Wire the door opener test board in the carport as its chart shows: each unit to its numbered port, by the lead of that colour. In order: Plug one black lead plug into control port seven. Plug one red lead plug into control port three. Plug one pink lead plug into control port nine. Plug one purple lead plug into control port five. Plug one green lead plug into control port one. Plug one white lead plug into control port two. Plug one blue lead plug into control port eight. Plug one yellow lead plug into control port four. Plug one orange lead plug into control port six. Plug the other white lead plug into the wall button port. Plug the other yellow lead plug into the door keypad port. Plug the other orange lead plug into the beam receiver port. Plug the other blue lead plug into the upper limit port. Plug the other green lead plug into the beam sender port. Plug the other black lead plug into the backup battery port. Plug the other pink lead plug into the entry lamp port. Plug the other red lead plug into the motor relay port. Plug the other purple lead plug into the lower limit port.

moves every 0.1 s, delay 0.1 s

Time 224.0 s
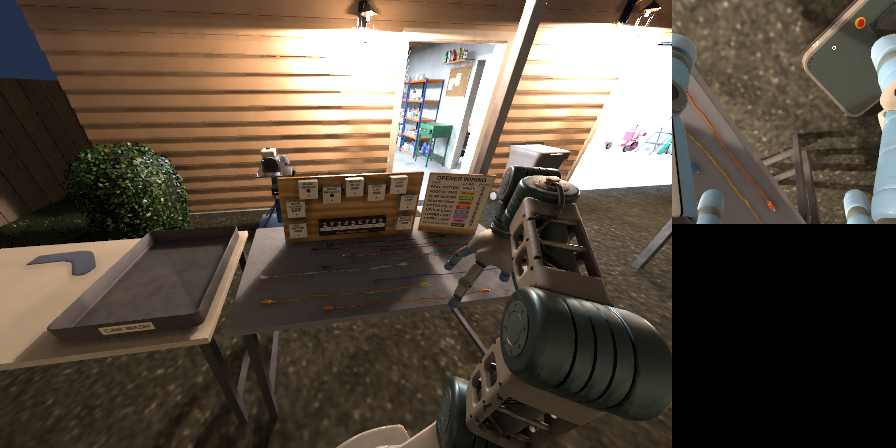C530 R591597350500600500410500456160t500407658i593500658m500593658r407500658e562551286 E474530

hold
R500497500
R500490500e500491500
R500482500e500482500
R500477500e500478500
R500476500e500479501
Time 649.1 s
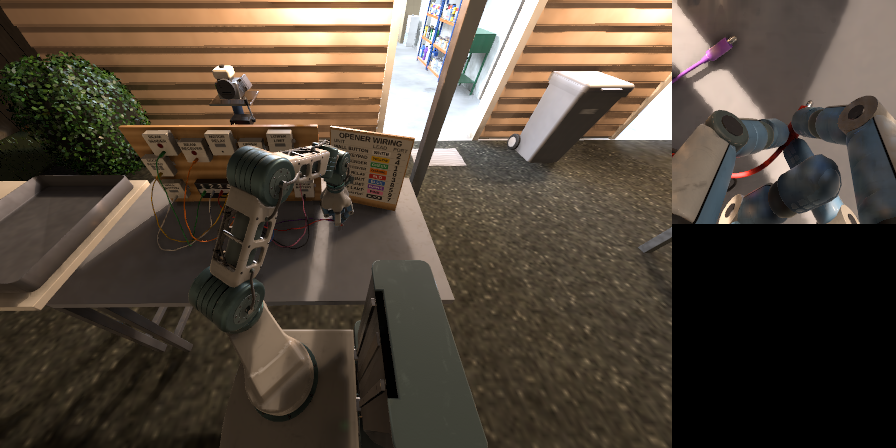C548 R502654398501600501517501401003t500492657i522500657m500513657r524500599e468561342 E410548

R478500464499494499500
R478499463500494499500
R479499463500494499500
R477499465499493498500
R474500467499493498500
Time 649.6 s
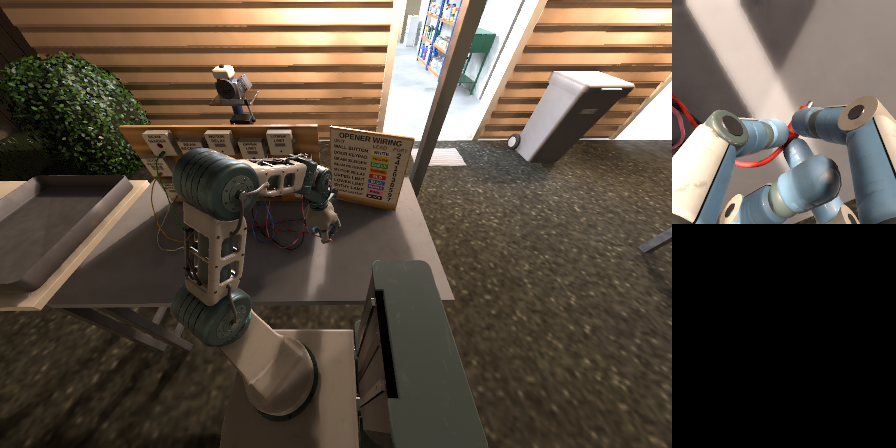C548 R491653378504600502528501404003t500492657i522500657m500513657r524500599e456553325 E410548

R470500470500493499500
R468499473500492499500
R466498475500491498500
R465498477500491498500
R464498478500492498500
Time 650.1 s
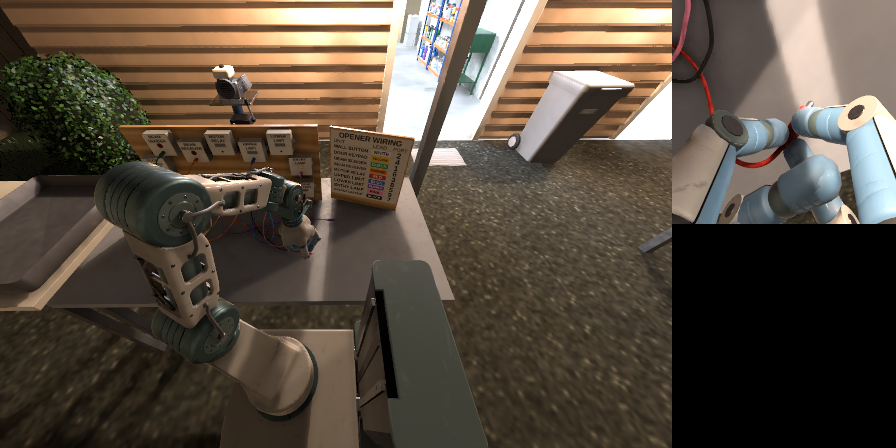C548 R474653363507600504542500409003t500492657i522500657m500513657r524500599e444548308 E410548

R464499478500492498500
R463499478501491499500
R463498479501491499500
R462497483501490498500
R460497489501490497500
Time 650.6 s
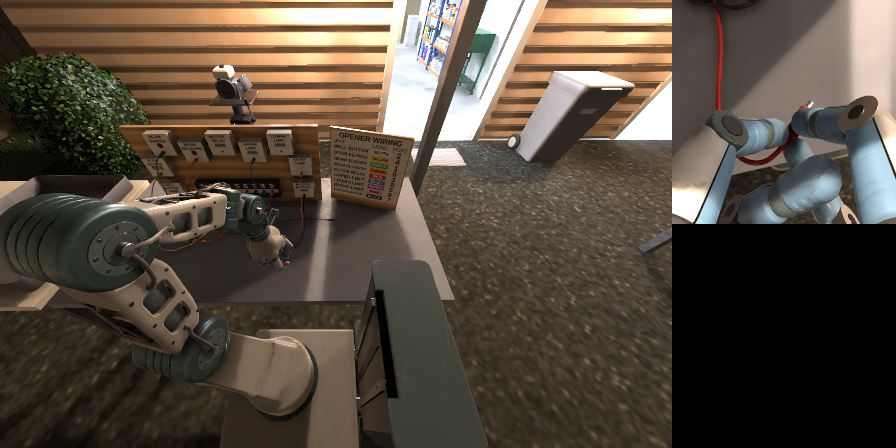C548 R454652351510599507557500418003t500492657i522500657m500513657r524500599e435546291 E410548

R459497493502490497500
R458496497502489497500
R458495498502489497500
R458495499503489498500
R458495499503489498500
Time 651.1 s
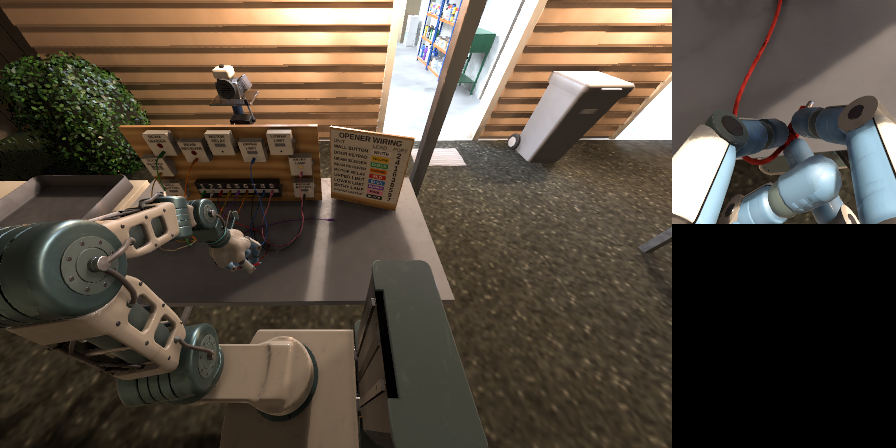C548 R431650349514598514572500431003t500492657i522500657m500513657r524500599e431545281 E410548

R459494501504489497500
R461490504505488497500
R464484507506488497500
R469477512508488496500
R474472516509488495500
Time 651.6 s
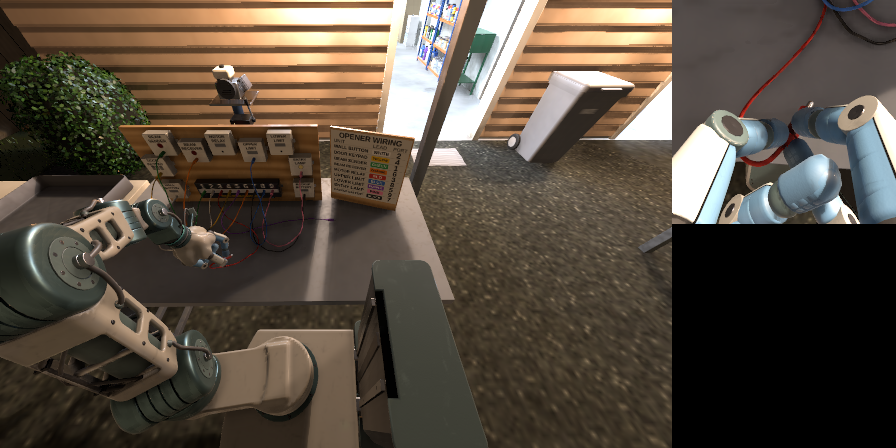C548 R410644351515595526585500448003t500492657i522500657m500513657r524500599e427546279 E410548

R477471517509488495500
R478471518509488496500
R479470519509488497500
R480470521510488497500
R485472525509490497500
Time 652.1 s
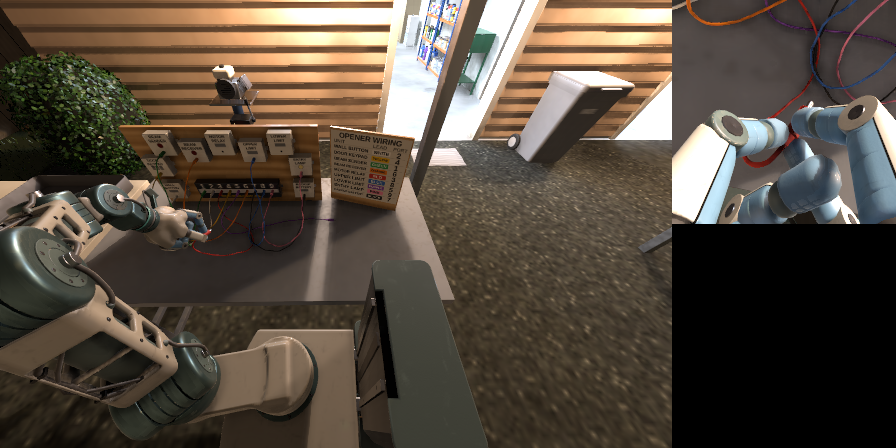C548 R398627361514588545595500468003t500492657i522500657m500513657r524500599e424546277 E410548

R490474529508492498500
R495476532507493498500
R499477534507494499500
R500478535507494499500
R501478536507495499500
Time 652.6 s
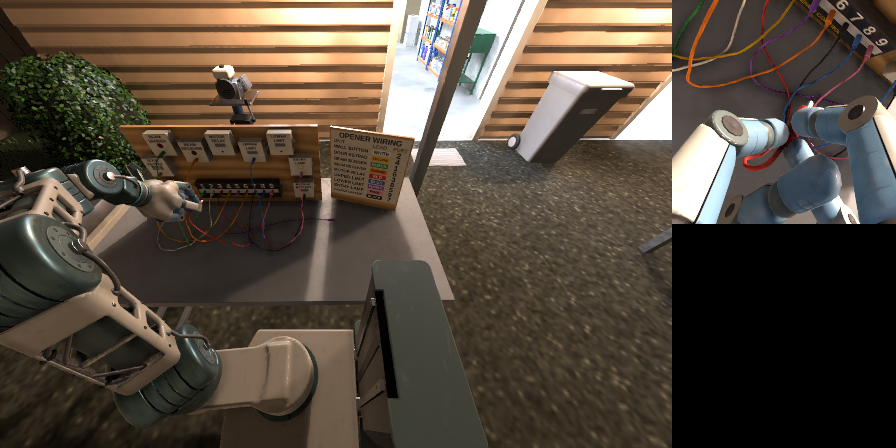C548 R394613378510580558598500482003t500492657i522500657m500513657r524500599e423547282 E410548

R501478535506495500500
R500478535506495500500
R500478535506495500500
R500478536507495500500
R501478536507494500500
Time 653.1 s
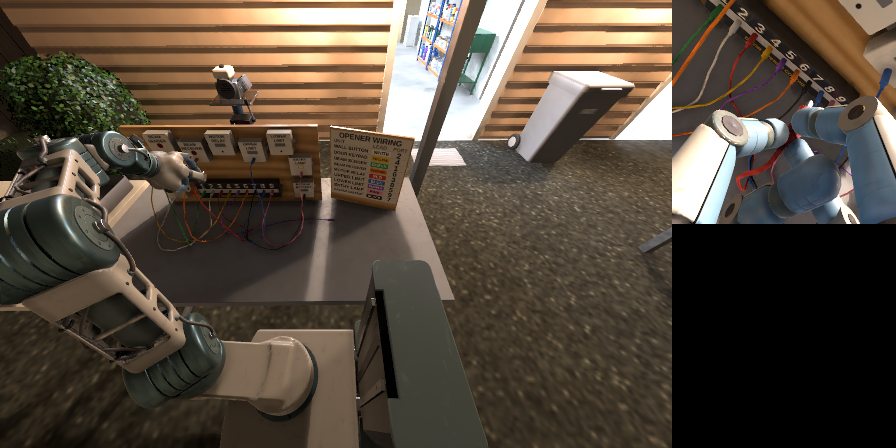C548 R394601398506574568600500491002t500492657i522500657m500513657r524500599e422547291 E410548

R501480535506494500500
R500487534505496500500
R500495532504497500500
R500504529503497500500
R500510525
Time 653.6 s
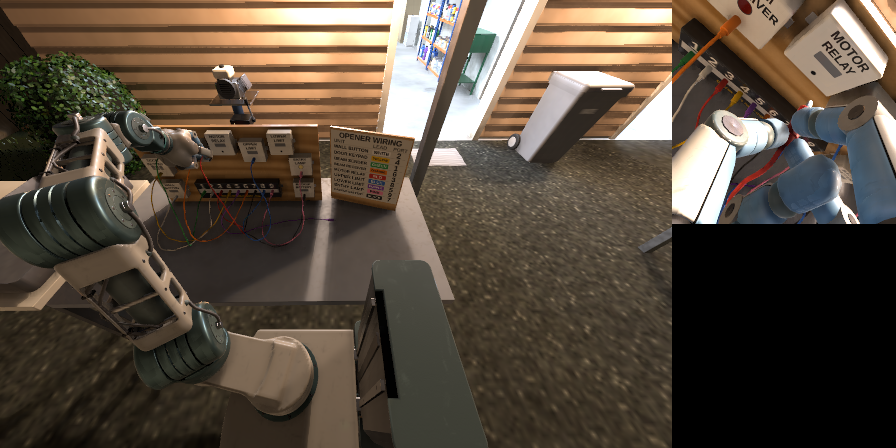C548 R394594417501567574600500499002t500492657i522500657m500513657r524500599e421549302 E410548

R500513521
R500515518501500500500
R500513515
R500510511
R500505506i505500501
